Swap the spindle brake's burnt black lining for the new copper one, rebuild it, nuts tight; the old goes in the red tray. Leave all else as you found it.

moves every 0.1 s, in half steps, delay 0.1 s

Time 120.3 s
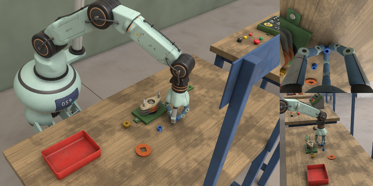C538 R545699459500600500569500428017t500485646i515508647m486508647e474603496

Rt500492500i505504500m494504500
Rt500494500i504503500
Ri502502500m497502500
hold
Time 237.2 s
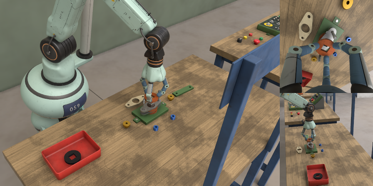C538 R521679469500600500567500426042t500470645i525513645m475514645e453571503

R498512499
hold
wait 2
R500500500
R502504501
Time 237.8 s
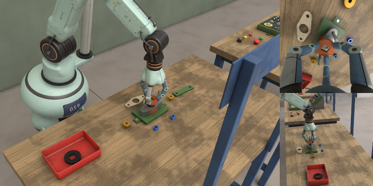C538 R521681469500600500567500426042t500470645i525513645m475514645e455572502

R503508500500502500500
R503510500
R501510498
R500510500
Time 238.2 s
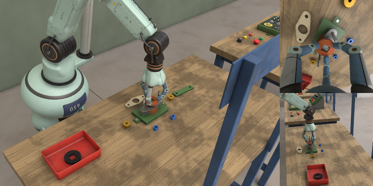C538 R521683469500600500567500426042t500470645i525513645m475514645e455572501

R500506500
R500502500
hold
hold
R500504500
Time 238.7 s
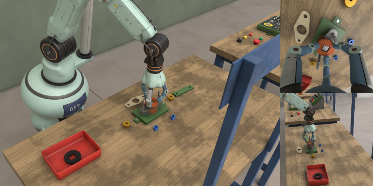C538 R521684469500600500567500426042t500470645i525513645m475514645e456573501

R500510500
R500512500
R500510500i477488489m523487489
Rt500511496i484491493m516491493
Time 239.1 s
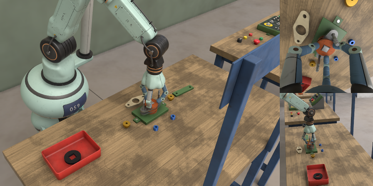C538 R521686469500600500567500426042t500470645i525513645m475514645e457573501

Rt500502500i496499499m504498499
Rt500495501i505504501m495503501
Rt500494501i507505501m493504501
Rt500492502i508505502m492505502
Rt500493502i504503501m496503501
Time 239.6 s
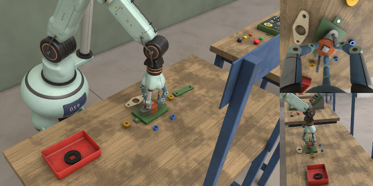C538 R521686469500600500567500426048t500468645i528516646m472516646e457573501

Rt500494502i501501500m499501500
Rt500496501
hold
Rt500501500
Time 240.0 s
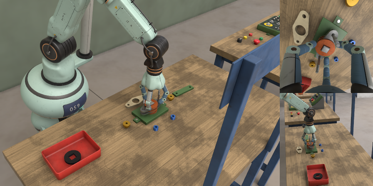C538 R521687469500600500567500426059t500461647i531518646m469518646e457573500

Rt500503499
hold
R500498500t500497499i504502500m496502500
R500488500
R500478500
R500462500t500499500
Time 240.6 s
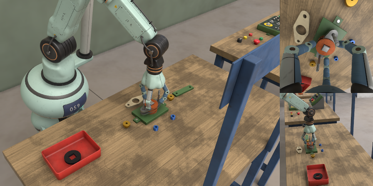C538 R521685469500600500567500426064t500459646i534520646m466520646e457573501

R500452500
R500448500
R499448502
R492458509
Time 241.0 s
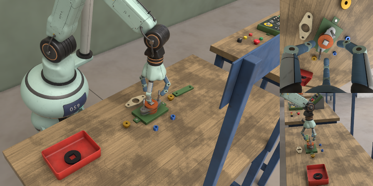C538 R521674469500600500567499426066t500459646i535520646m465520646e453571503

R480468520
R463480537502498501500
R449488551
R449496551
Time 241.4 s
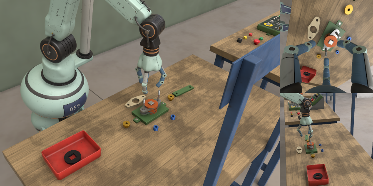C538 R515668475500600500567500426066t500459646i535520646m465520646e446567507

R458502543500498500500
R471514531
R480530520
R488556514
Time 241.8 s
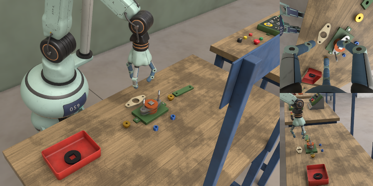C538 R507670483501600500568499427066t500459646i535520646m465520646e436564511

R494576508502498501500
R497582503
R499576502
R499556502
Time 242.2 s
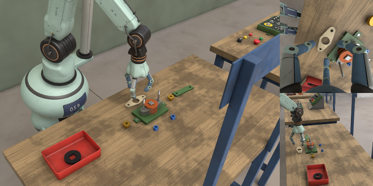C538 R506686485500600500569501427066t500459646i535520646m465520646e443566509

R500534500
R500516500
R500504500
hold
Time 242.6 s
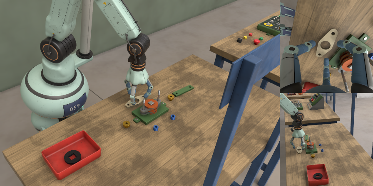C538 R506693485500600500569500427066t500459646i535520646m465520646e448568507

hold
hold
R501510498
R503520500498500499500
R502524501
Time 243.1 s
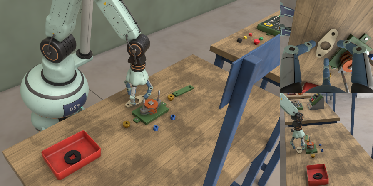C538 R506694485500600500569500427066t500459646i535520646m465520646e449568506

R500522500
R500518500
R500514500
hold
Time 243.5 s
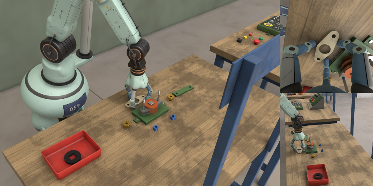C538 R506698485500600500569500427066t500459646i535520646m465520646e452570505

Rt500505500i496498500m504498500
hold
hold
Rt500505500i496498500m504498500
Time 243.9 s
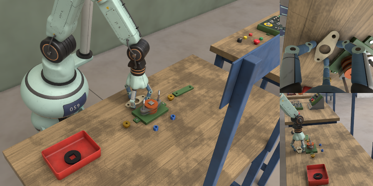C538 R506699485500600500569500427060t500462646i533519646m467519646e452570505

Rt500505500i500500501
hold
Rt500501500i498498500m501499500
Rt500505499i492495498m506496499
Rt500510497i487492496m511493497
Rt500512497i486491495m513492496
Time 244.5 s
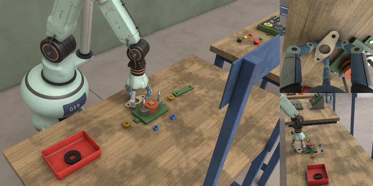C538 R506698485500600500569500427055t500464647i530518646m470518646e452570505

Rt500513496m512492496
Rt500513497i491491497m509491497
Ri492491497m507491497
hold
Ri493490497m506490497
R500500500
R500486500i494489497m506490497
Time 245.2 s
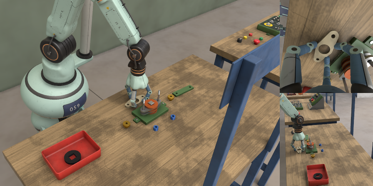C538 R506699485500600500569500427049t500464646i525517646m474517645e452570505

R500466500
R500436500
R500412500
R501400498i495490497m505490497
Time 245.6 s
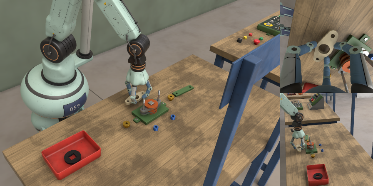C538 R506691485500600500569500427050t500463647i526516646m474516645e447568507

R505400494
R513422488
R521448478
R531474466500502503500t500515496i496490498m504490498
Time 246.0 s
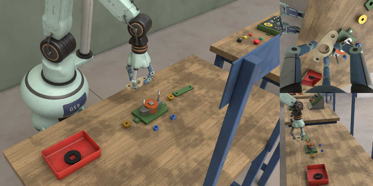C538 R507671483501600500569499427050t500463647i526516646m474516645e437564511

R543492455
R552504445
R553510443
R538516459
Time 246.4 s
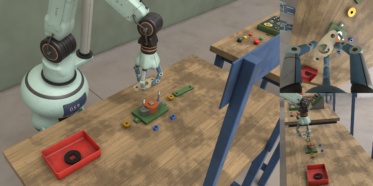C538 R516668474499600500568501427050t500463647i526516646m474516646e445567507

R521518478
R509512492
hold
R498498499500500497500
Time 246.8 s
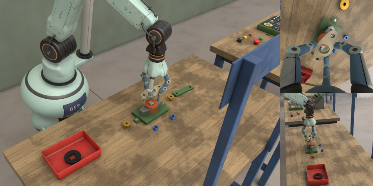C538 R522672468499600500568501427050t500463647i526516646m474516646e452571503

hold
R499498502
hold
hold
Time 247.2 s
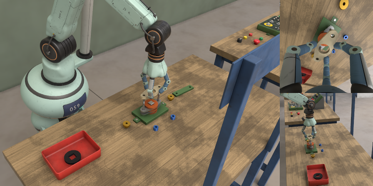C538 R522672468500600500568500427050t500463647i526516646m474516646e452570503

R500502500
R501506498502500501500
R501508498502500504500
R501510498
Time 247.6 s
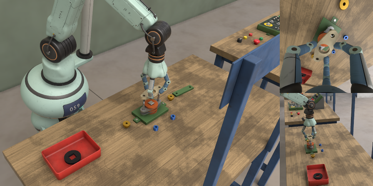C538 R522673468500600500568500427050t500463647i526516646m474516646e452571503

R501510498502500501500
R500510500
R500506500
hold
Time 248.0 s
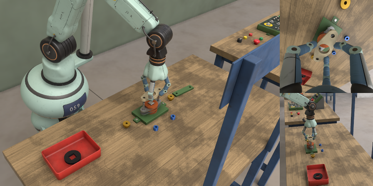C538 R522675468498600501568502427050t500463647i526516646m474516646e454572502

hold
R500512500
R500528500
R500538500
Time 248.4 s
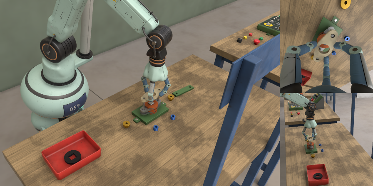C538 R522676468499600501568502427050t500463647i526516646m474516646e455572502

R500540500
R500528500
R500520500t500512497i496494498m503494498
Rt500504499i499497499m501497499
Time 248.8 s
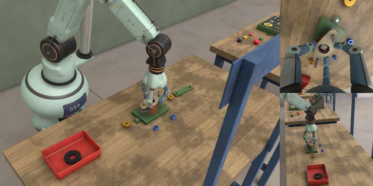C538 R522684468498600501568502427050t500463647i526516646m474516646e458574500

Rt500499500i501500500m499500500
Rt500497500i503501500m497501500
Rt500495500i505502500m495502500
Rt500495499i509505500m491505500
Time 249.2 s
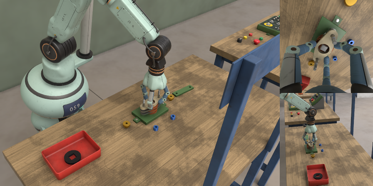C538 R522686468499600501568502427053t500460647i527517646m473516646e458574500

Rt500497500i507504501m493504501
Rt500501500
Rt500503500
Ri501500500
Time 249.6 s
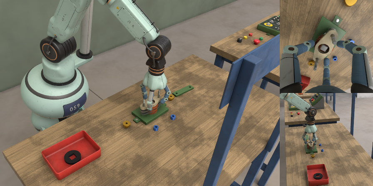C538 R522686468499600501568502427067t500456647i535521647m465520647e458574500

hold
hold
R500492500
R500480500
R499466502
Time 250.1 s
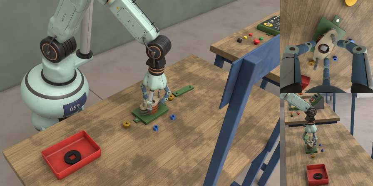C538 R522685468499600501568502427067t500459647i536521647m464521647e458574500

R499456502
R500452500
R501454498
R511460496
